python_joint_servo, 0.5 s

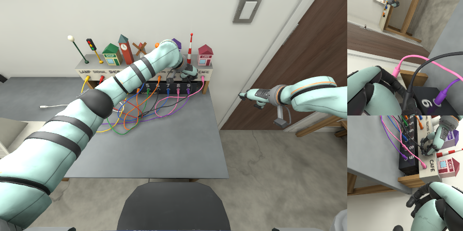R joints 68 101 -66 131 70 -46 26, 477 -316 128, 31 -30 -90, 69 72 0, 23, tips 13 15 90, 13 64 91, 5 37 62. L joints 82 19 -47 64 86 -70 -22, 635 -75 120, 40 3 -92, -8 100 -1, 1, tips 20 -28 89, 16 -46 92, 6 -38 53. Torso joints 195. Base. Head 0 46. Camera 165 -3 503, 55 0 -83, 0 -100 0
right.servo_j([1.181, 1.756, -1.159, 2.282, 1.218, -0.795, 0.454])
right.gripper.move(0.023)
right.move_thumb(0.013, 0.015, 0.090)
right.move_index(0.013, 0.064, 0.091)
right.move_middle(0.005, 0.037, 0.062)
left.servo_j([1.430, 0.328, -0.826, 1.118, 1.502, -1.223, -0.378])
left.gripper.move(0.001)
left.move_thumb(0.020, -0.028, 0.089)
left.move_index(0.016, -0.046, 0.092)
left.move_middle(0.006, -0.038, 0.053)
torso.move(0.195)
base.move(0.000, 0.000, 0.000)
head.move(0.003, 0.798)

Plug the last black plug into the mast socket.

right.servo_j([1.181, 1.755, -1.159, 2.281, 1.219, -0.795, 0.453])
right.move_middle(0.005, 0.037, 0.061)
left.servo_j([1.439, 0.319, -0.819, 1.076, 1.511, -1.217, -0.412])
left.gripper.move(0.000)
left.move_thumb(0.016, -0.044, 0.081)
left.move_index(0.020, -0.028, 0.079)
head.move(0.005, 0.796)
